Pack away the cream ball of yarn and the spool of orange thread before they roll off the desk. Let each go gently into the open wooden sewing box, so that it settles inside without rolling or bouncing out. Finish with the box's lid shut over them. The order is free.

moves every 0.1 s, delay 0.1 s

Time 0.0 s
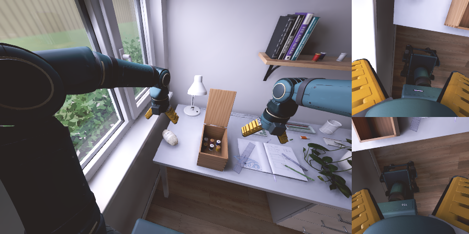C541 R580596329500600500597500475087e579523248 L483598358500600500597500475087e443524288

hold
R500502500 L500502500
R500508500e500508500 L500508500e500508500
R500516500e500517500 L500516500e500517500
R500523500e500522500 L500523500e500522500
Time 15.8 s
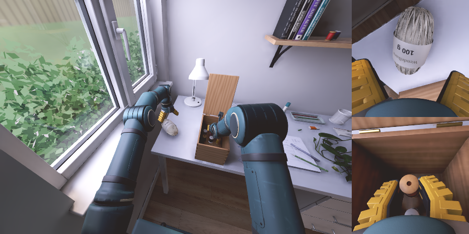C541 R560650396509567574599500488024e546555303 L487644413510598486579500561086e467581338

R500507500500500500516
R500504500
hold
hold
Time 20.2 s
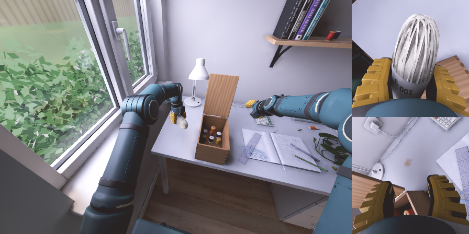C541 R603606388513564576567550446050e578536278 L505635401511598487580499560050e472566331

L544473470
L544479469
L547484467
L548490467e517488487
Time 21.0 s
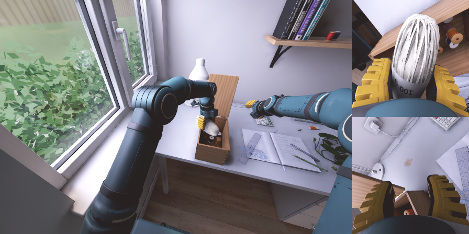C541 R603606388513564576567550446050e578537278 L542623375511598486580500561050e486551319

L522502484500499500500
L515502490
L509501494
L504500497
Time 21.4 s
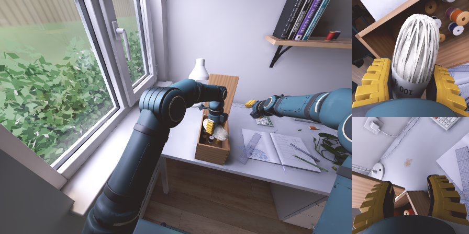C541 R603606388513564576567550446050e578536278 L551624369511598486579500561050e491551316

hold
L500500500
hold
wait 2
L500502500
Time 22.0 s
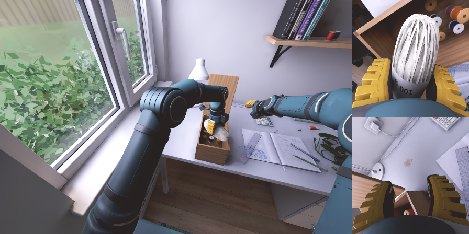C541 R603606388513564576567550446050e578536278 L551624369511598486579500561050e492551316

L500506500
L499513500
L499518501
L500525501
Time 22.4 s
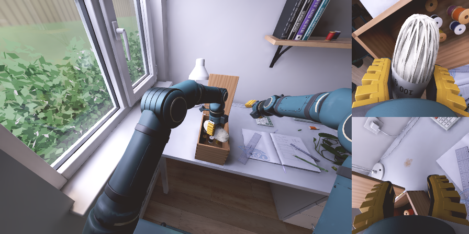C541 R603606388513564576567550446050e578536278 L551627369511598486579500561050e492552316

L500530500
L500535499
L500534500
L500533500
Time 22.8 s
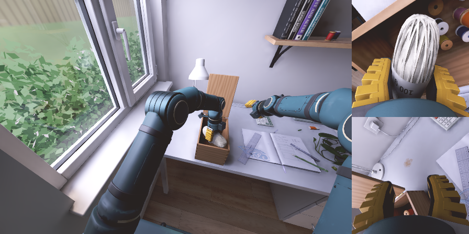C541 R603606388513564576567550446050e578536278 L551639369511598486579500561050e494556319

L500529501
L500527500
L500525500
L500522500
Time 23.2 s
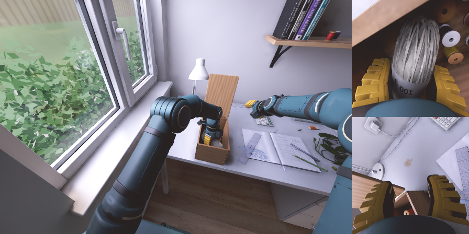C541 R603606388513564576567550446050e578536278 L551652369511598486579500561050e496562322

L499518500
L499512500
L500508500500500500530
hold
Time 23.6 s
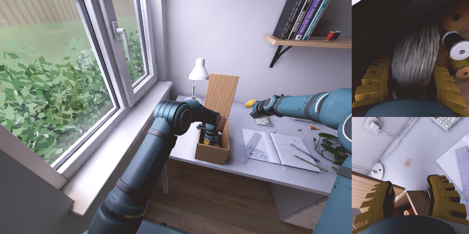C541 R603606388513564576567550446050e578536278 L551660369511598486579500561050e497566323

hold
L500500500
hold
hold
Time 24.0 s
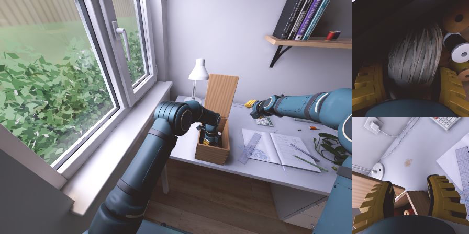C541 R603606388513564576567550446050e578536278 L551661369511598486579500561077e498567324

hold
hold
R499497502500501502500 L500496500
R497493506500503504500 L500490500
R494488511500505506500 L500479500
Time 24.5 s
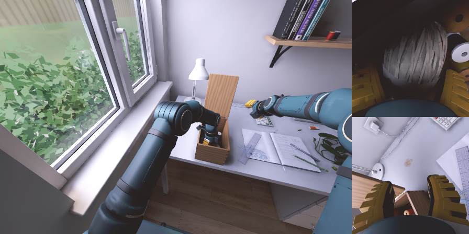C541 R603606388513564575567551445050e578536278 L551660369511598486579500561078e497567324

R491482516501507509505 L500471500
R487475521501510513500 L500460500
R483470526502513516510 L498454500
R479468530503516517500 L488455500501502501500
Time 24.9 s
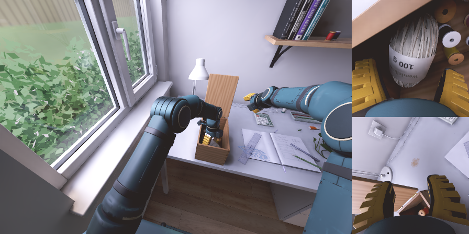C541 R600599394512565575553559439050e572537281 L551648369511598486579500561078e495560321

R477466533503518518506 L476459500501503501500
R474465534504519518500 L459466500501504501500
R474467531504519517500 L447475501502506502500
R476472527504517515500 L442479501502507502500
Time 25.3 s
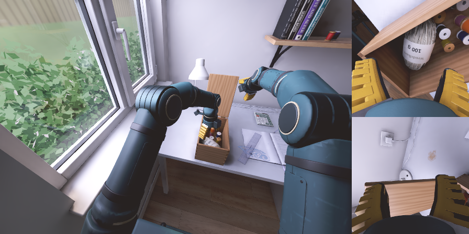C541 R590585407514566574520571433066e559541291 L542631369509599487581500558078e487549316

R479477523504515512503 L444479500502506502500
R484482519504513509500 L448481500502505502500
R485486515503510507500 L454483500502505502500
R491492510502507505500 L463487501502505501500
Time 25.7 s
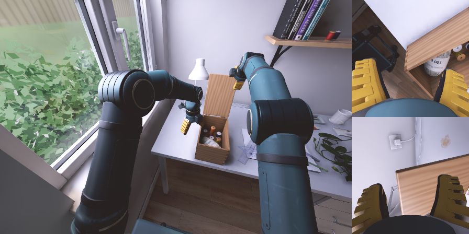C541 R581574417518565574492576435070e551550300 L519622369506599490586500551078e472538310

R495495506501504503500 L471489501501504501500
R498497503501502501500 L480493500
R500499501 L489495500500501501500
L495498500
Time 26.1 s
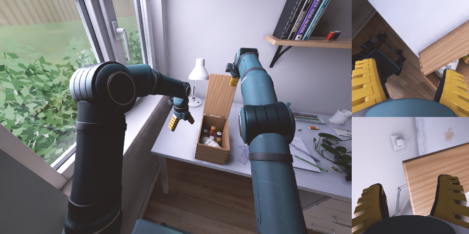C541 R578572420520565574483576438070e550554303 L506618369505600492589500546078e464534307

hold
hold
hold
R500502501
R501505502
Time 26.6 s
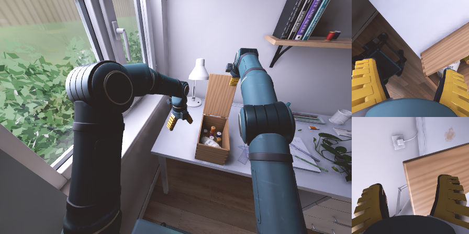C541 R578572420520564574483577438070e550554303 L505617369504600492589500546078e463534306

R502509505
R502513507500500500503
R502518509
R503520510
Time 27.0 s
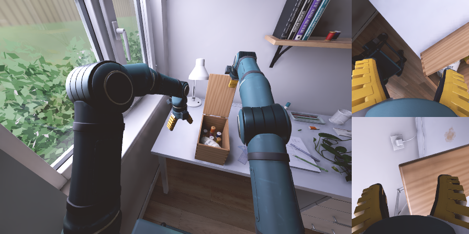C541 R579576422520564574483577438070e550557304 L505617369504600492589500546078e463534306

R503518509
R502513507
R501508505
R501505503
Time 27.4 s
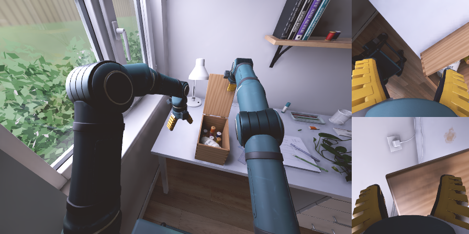C541 R580583426520564574483577438074e552562308 L505617369504600492589500546078e463534306

R501503502
hold
hold
R500500500500500501491
hold
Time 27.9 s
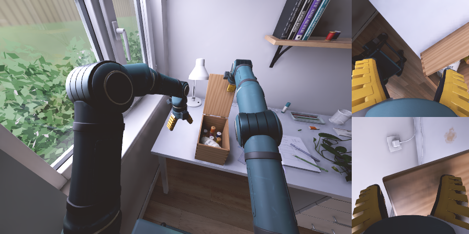C541 R580584427520564574483577438074e552564309 L505617369504600492589500546078e463534306

R500500500500500500500
hold
hold
hold
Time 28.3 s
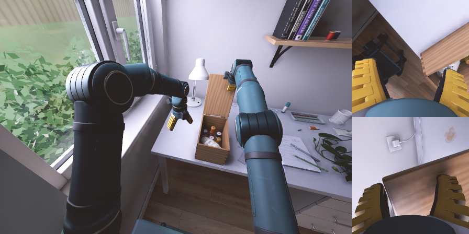C541 R580584427520564574483577438066e552564309 L505617369504600492589500546078e463534306

hold
hold
R499499495500500500494
R497498489500500500487
R494494480
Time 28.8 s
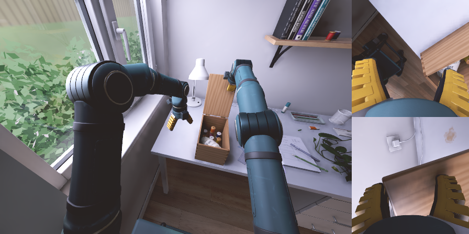C541 R580584426520564574483577438066e552563308 L505617369504600492589500546078e463534306

R492491473500500500474
R490494463
R488496458498500500486
R487497453499500500500
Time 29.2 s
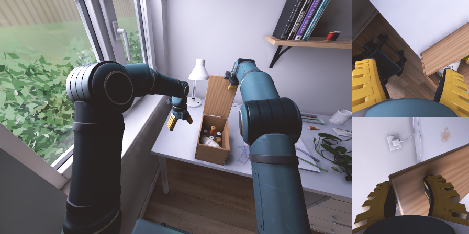C540 R577580415520564575483577439041e546547297 L505617369504600492589500546078e464534307

R486500450
R487507449
R487512450
R488518454498500500500
